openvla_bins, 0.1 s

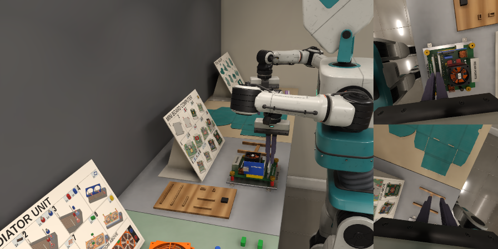R 361 -60 1677, 3 93 36, 100 0 -10, 26. L 332 140 1411, 3 93 35, -95 -8 31, 5. Base. Camera 722, -3 -93 -36

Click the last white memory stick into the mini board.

128 128 128 128 128 128 52 128 130 129 128 128 128 0 128 128 128
